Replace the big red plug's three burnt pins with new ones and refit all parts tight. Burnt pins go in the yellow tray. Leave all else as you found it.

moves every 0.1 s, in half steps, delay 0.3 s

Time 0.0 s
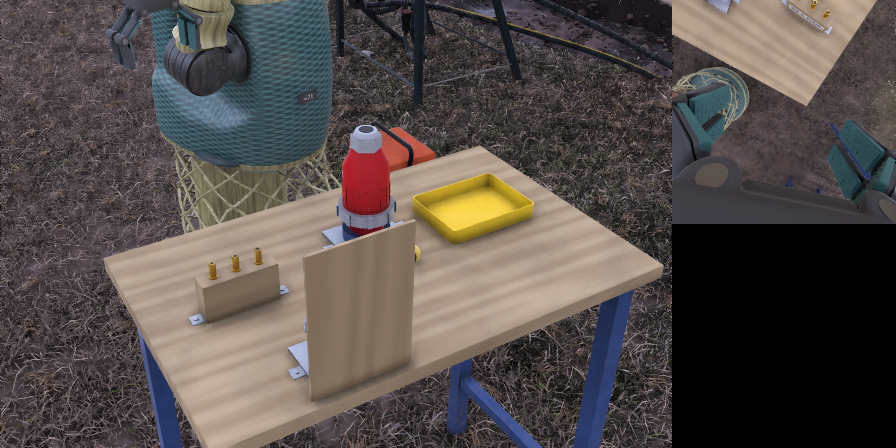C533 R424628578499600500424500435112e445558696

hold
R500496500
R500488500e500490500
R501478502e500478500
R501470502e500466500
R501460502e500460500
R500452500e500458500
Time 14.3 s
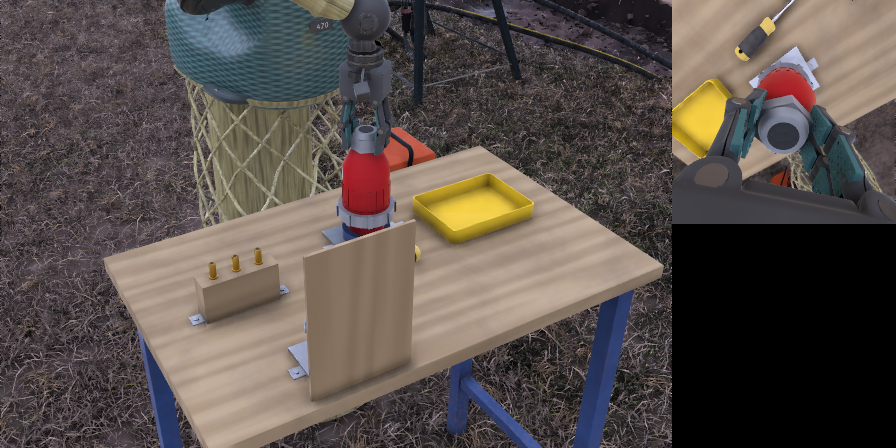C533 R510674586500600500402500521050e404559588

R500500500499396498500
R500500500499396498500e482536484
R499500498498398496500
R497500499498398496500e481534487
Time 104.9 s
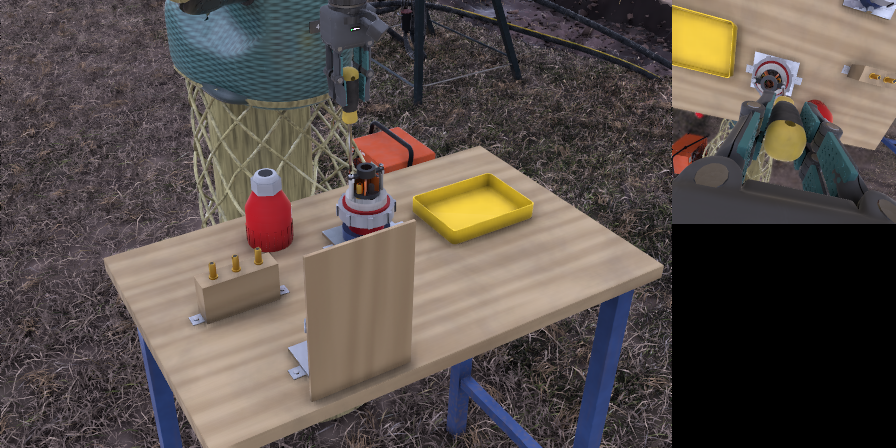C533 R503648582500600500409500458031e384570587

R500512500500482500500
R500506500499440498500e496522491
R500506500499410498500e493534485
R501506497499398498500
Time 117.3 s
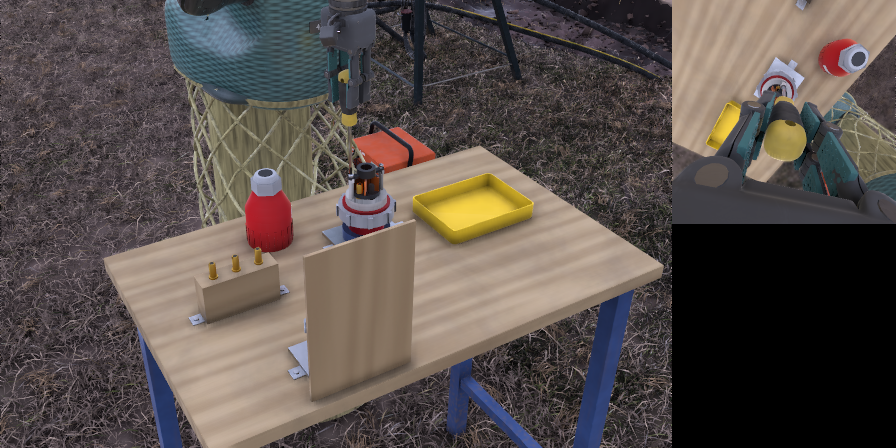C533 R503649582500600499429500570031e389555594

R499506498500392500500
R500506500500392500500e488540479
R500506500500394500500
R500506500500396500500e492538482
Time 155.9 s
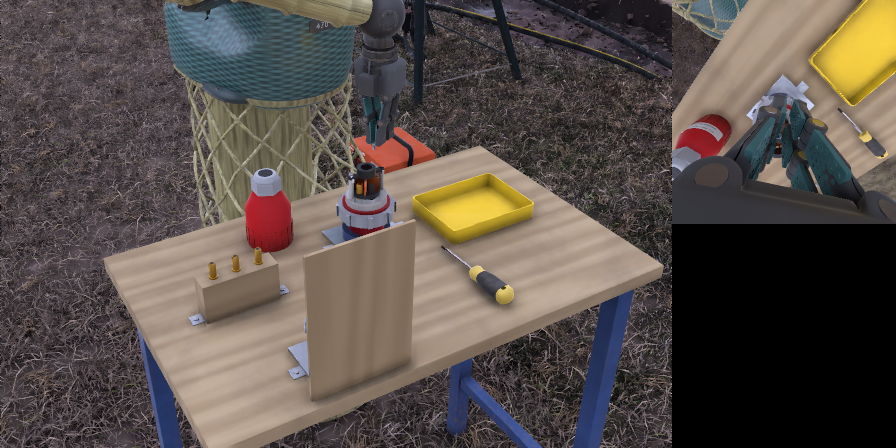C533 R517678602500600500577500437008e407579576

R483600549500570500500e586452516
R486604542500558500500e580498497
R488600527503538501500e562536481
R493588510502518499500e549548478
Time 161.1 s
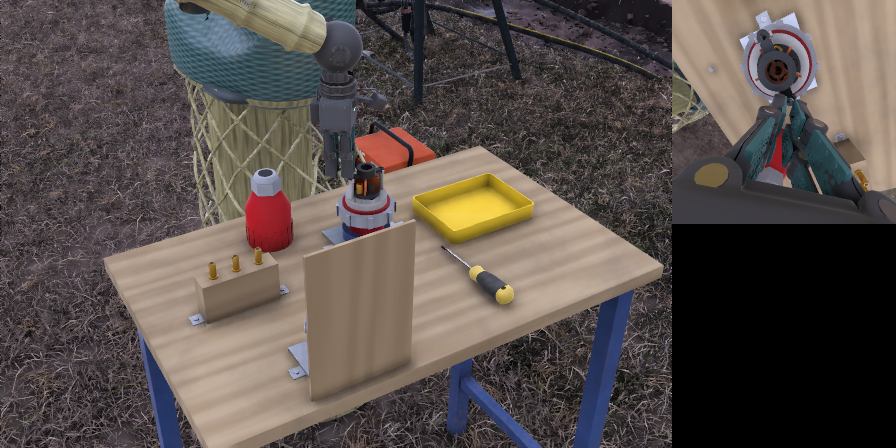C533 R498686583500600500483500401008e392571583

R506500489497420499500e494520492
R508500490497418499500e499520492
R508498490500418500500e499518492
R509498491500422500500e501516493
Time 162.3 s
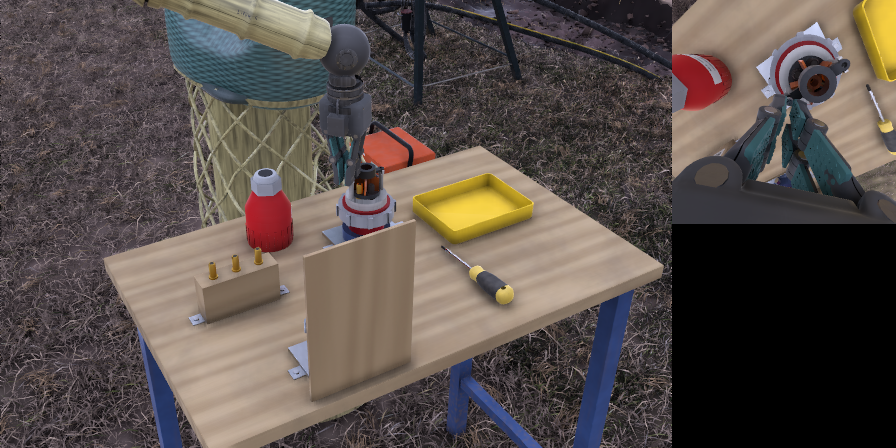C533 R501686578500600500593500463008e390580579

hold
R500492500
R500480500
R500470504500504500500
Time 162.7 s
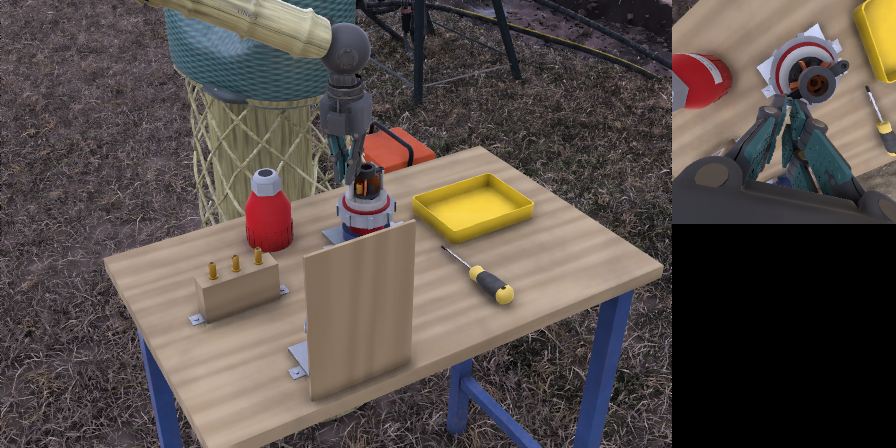C533 R501685578500600500593500463008e390580579

R498464514500512500500
R494472536500530500500e488482512
R489484558500550500500e489480514
R482496576500566500500e494474516
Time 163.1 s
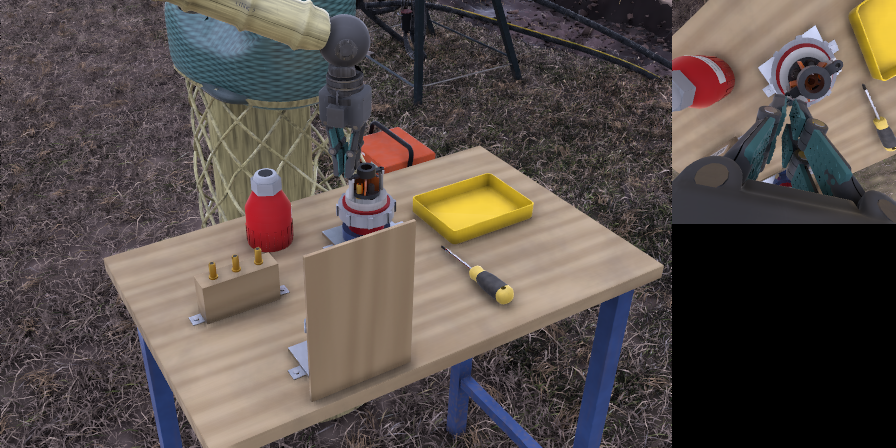C533 R501681578500600500592500461008e389579580

R481504588501576502500e499470513
R481522588501578502500e512476508
R483542583501576502500e522482501
R485570573503568501500e539498489
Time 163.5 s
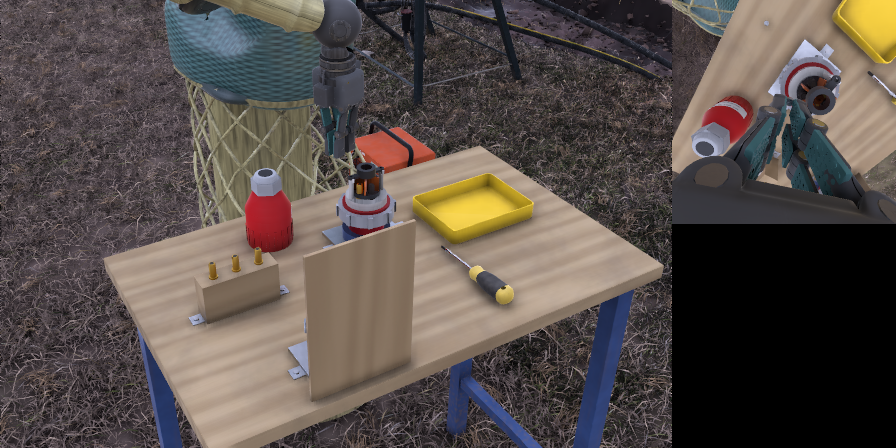C533 R498678592500600499569499428008e387574584

R486594561502556499500e551514477
R488602551502546499500e558530469
R489600543503538501500e559542466
R494592529500526500500e551546468
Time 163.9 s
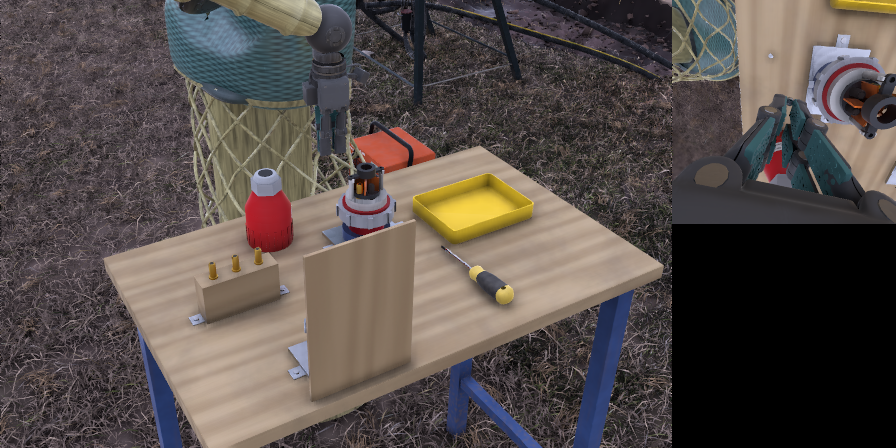C533 R494693610500600499518499402008e396571582

R498580514500514500500e542548472
R498564505e531542477
R499550503e520534482
R501534502
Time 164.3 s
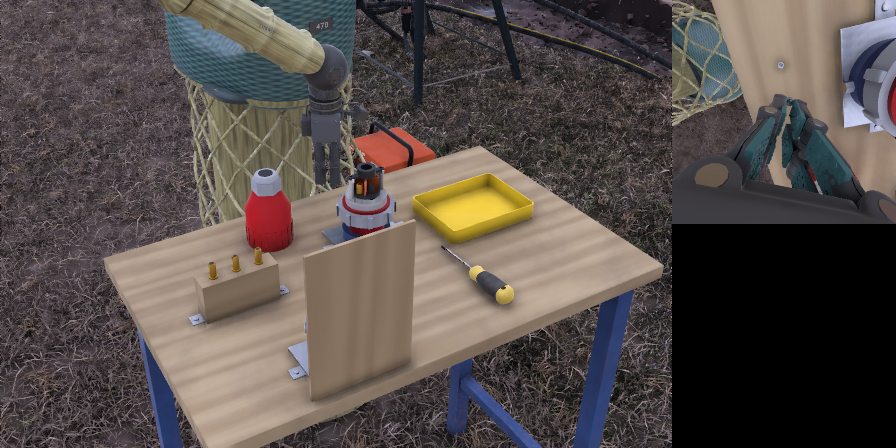C533 R492713617499600500497500400008e408581575

R500522500
R500510500
hold
hold
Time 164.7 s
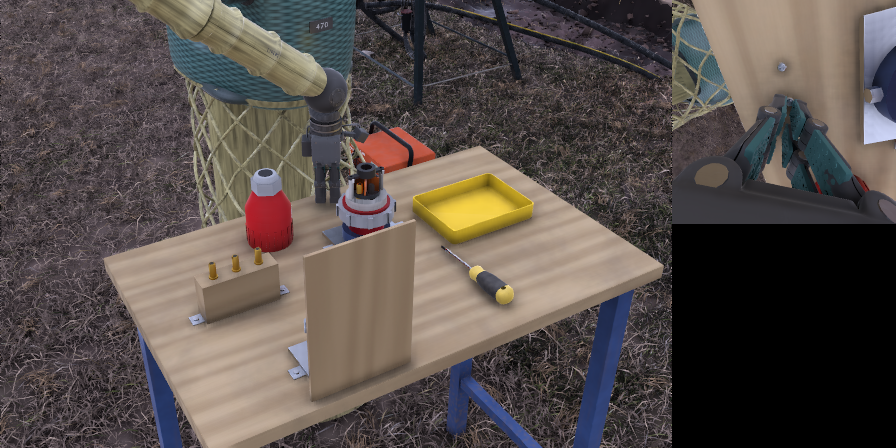C533 R492721617499600500497500400008e411586573

R500502500500500500512
hold
hold
hold
R501492502
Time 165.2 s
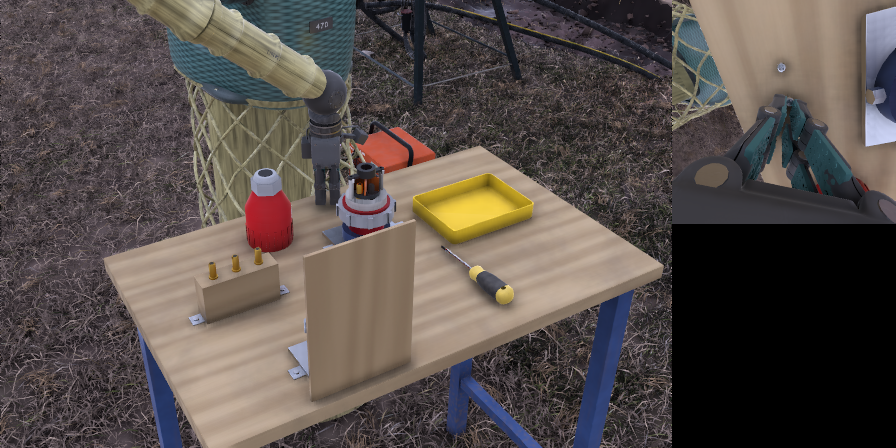C533 R492722617500600500497500400011e411587572

R501474502
R502448499500500500532
R506414493500496500500e460444527
R510388484500492500500e447436537
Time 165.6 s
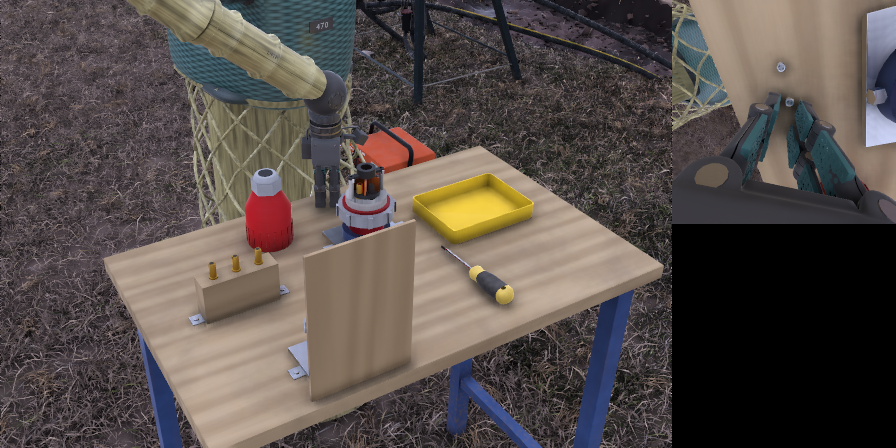C533 R492722617500600500497500400020e412586572

R519378469500484500500e446438542
R531382453500476500500e455452536
R545396434500468500500e471470524
R552420417500460500500e493488510
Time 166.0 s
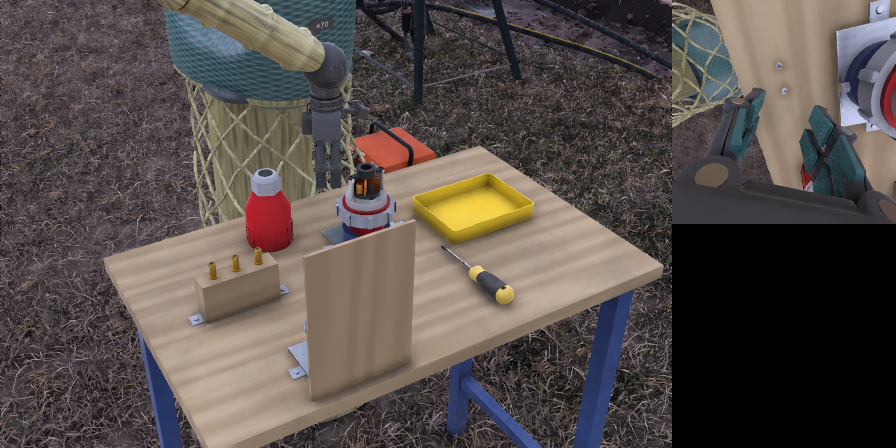C533 R493705615500600500500500400052e403575578

R560454405500454500500e516506493
R559480407500456500500e532518483
R544496432498466501500e530518484
R526500460497480499500
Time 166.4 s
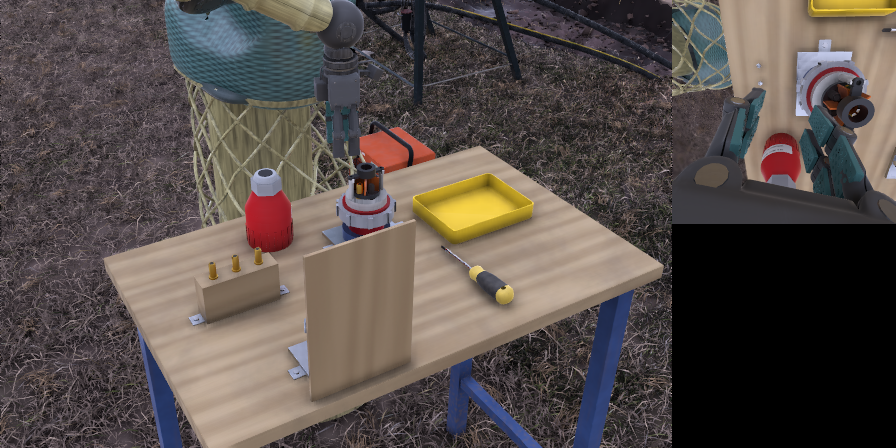C533 R501682602500600500523500403052e396568584

R510502484
hold
R502500499500500500500
hold
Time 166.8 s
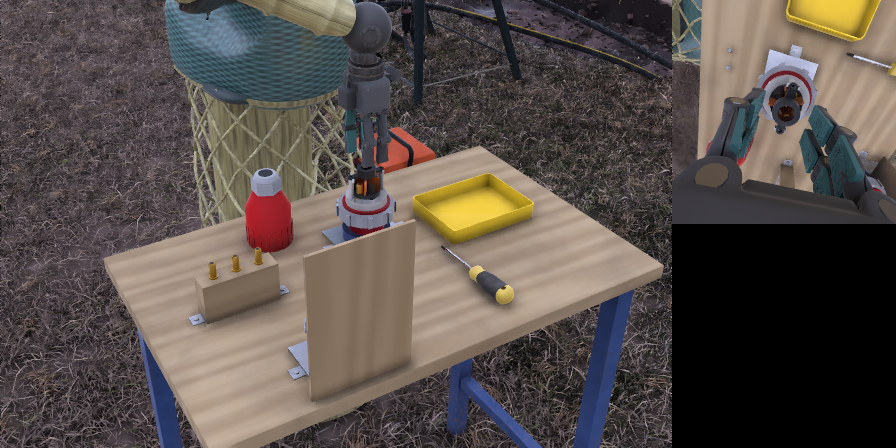C533 R511680586500600500547500412052e402571581

R501500502
R499508503498500501497
R498526501498500501497
R497540499500500500497
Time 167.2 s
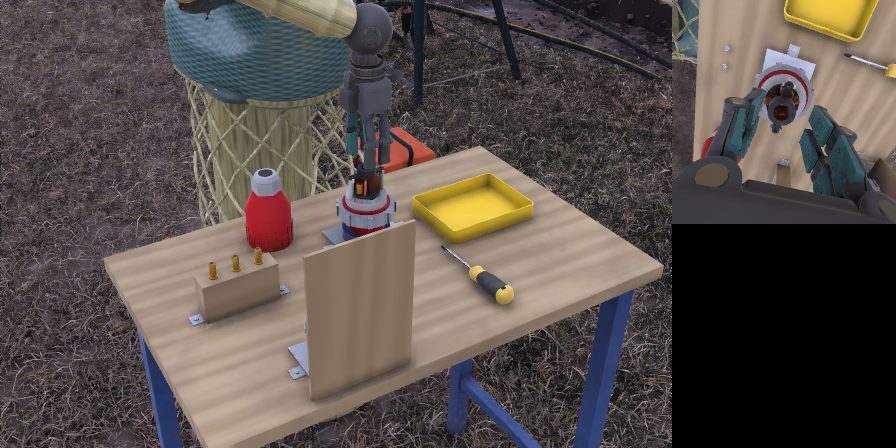C533 R511680586500600500547500412052e402571580

R497538499
R500524500e505516491
R501510502
hold
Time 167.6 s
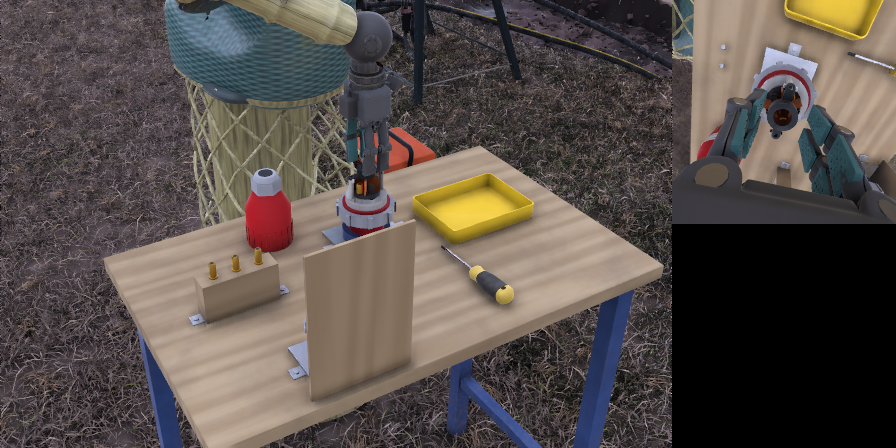C533 R511685586500600500547500412049e403573579

hold
R501500502500500500478
hold
hold
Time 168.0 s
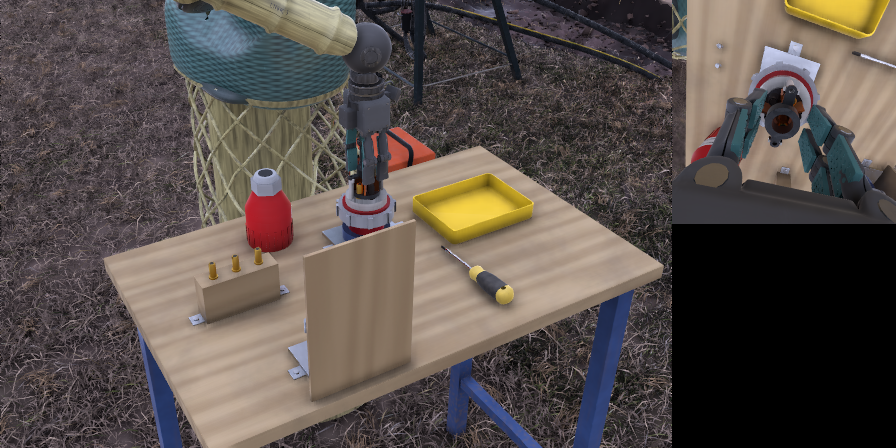C533 R511688586500600500547500412049e404575578

R502498499
hold
hold
R502490499
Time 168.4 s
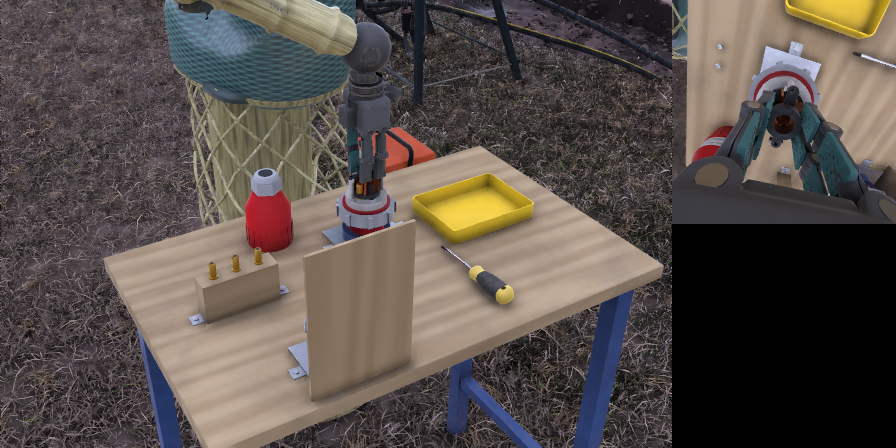C533 R511688586500600500547500412031e404575578

R503480497
R514474487
R529476472
R553490447e542506490
R569512429e564520482
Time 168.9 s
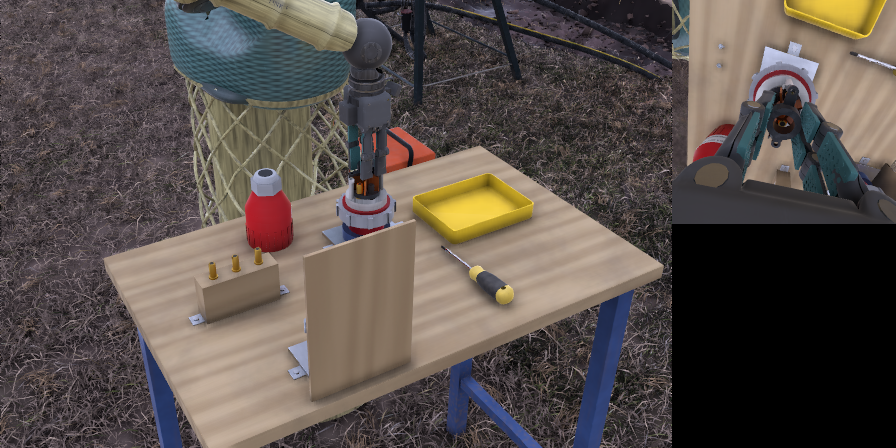C533 R511686585500600500547500412031e404574579

R573544428e577534476
R565570435e576546474
R549592449e567554474
R535606462e559560475
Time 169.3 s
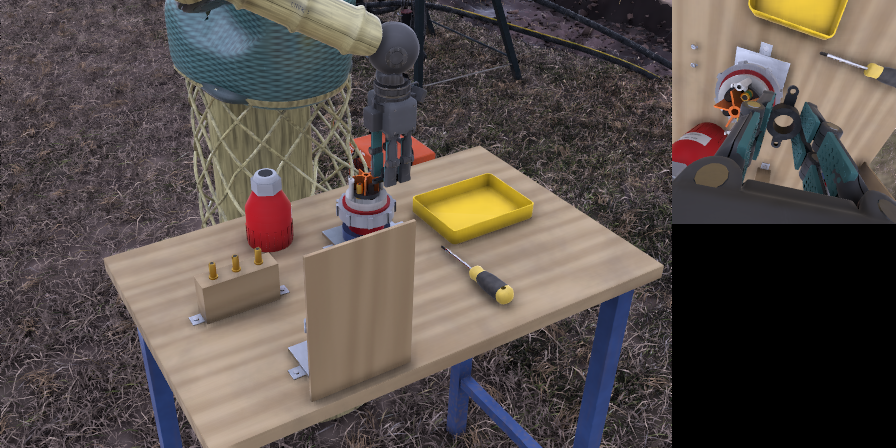C533 R523685573499600500547501412031e412575577

R522606477e548558480
R512596488e533550485
R504580498e521542488
R498564501
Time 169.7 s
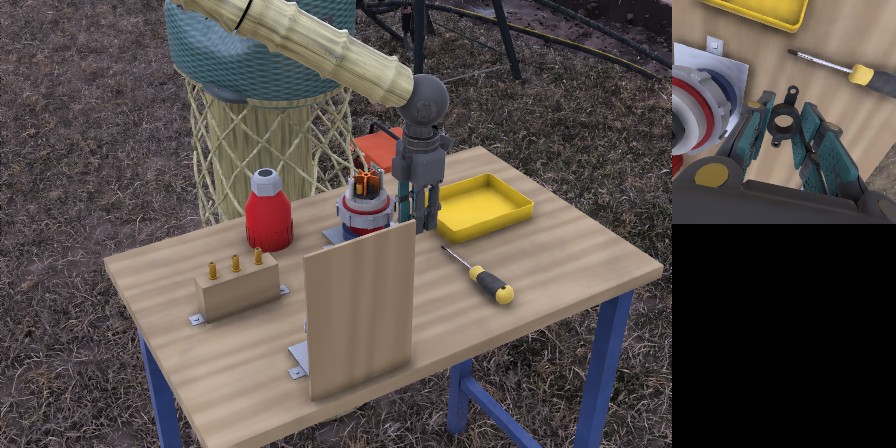C533 R533709563499600501547501412031e430589570

R499544503
R501526502
R501512502
hold
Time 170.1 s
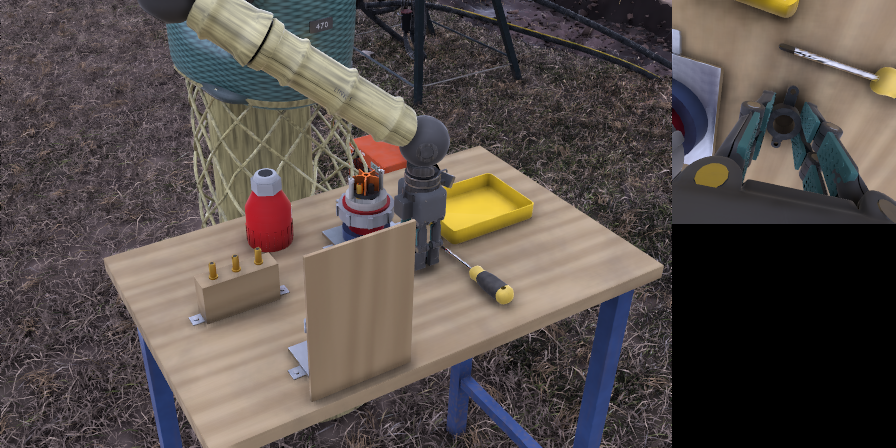C533 R534722562500600500547500412031e434596569

hold
R498502501500500500515
hold
hold
